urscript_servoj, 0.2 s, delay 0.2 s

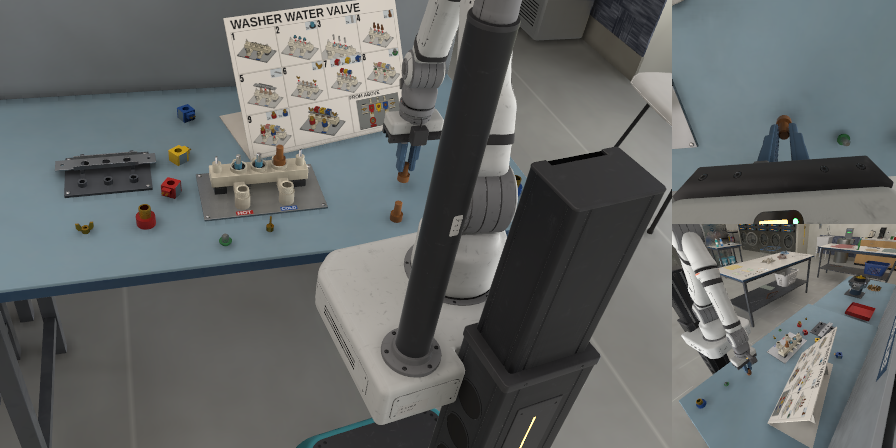R joints 15 21 138 0 21 -7, 398 -88 60, 0 0 -100, -13 -99 0, 14. Torso joints 526. Base. Camera -607 564 893, 68 -34 -65, -38 -92 9
servoj([0.2539, 0.3709, 2.4051, -0.0016, 0.3609, -0.1247])
rq_move(223)
set_torso([0.526])
set_base([0.000, 0.000, 0.0000])

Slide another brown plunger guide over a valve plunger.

servoj([-0.0027, 0.2682, 2.3344, -0.0012, 0.5347, 0.1312])
rq_move(255)
set_base([0.000, 0.000, -0.0002])
